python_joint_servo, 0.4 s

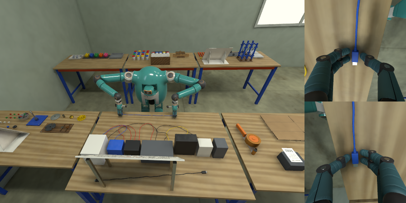R joints 70 93 -77 137 80 -70 64, 302 -314 877, 1 -3 -100, 100 -2 1, 23, tips 0 -20 145, 12 20 146, -12 20 147. L joints 63 82 -64 136 78 -80 68, 315 269 877, 2 2 -100, -100 3 -2, 23, tips 0 20 145, 12 -20 146, -12 -20 147. Torso joints 474. Base. Camera 1433 144 1966, -78 -7 -63, -6 100 -4
right.servo_j([1.224, 1.623, -1.343, 2.391, 1.395, -1.229, 1.119])
right.gripper.move(0.023)
right.move_thumb(0.000, -0.020, 0.145)
right.move_index(0.012, 0.020, 0.146)
right.move_middle(-0.012, 0.020, 0.147)
left.servo_j([1.098, 1.438, -1.121, 2.379, 1.362, -1.388, 1.195])
left.gripper.move(0.023)
left.move_thumb(0.000, 0.020, 0.145)
left.move_index(0.012, -0.020, 0.146)
left.move_middle(-0.012, -0.020, 0.147)
torso.move(0.474)
base.move(0.000, 0.000, 0.000)

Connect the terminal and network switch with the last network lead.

right.servo_j([1.224, 1.624, -1.343, 2.394, 1.388, -1.226, 1.124])
right.gripper.move(0.011)
right.move_thumb(0.000, -0.014, 0.145)
right.move_index(0.012, 0.013, 0.146)
right.move_middle(-0.012, 0.013, 0.147)
left.servo_j([1.099, 1.435, -1.122, 2.381, 1.355, -1.388, 1.202])
left.gripper.move(0.013)
left.move_thumb(0.000, 0.017, 0.145)
left.move_index(0.012, -0.016, 0.146)
left.move_middle(-0.012, -0.014, 0.146)
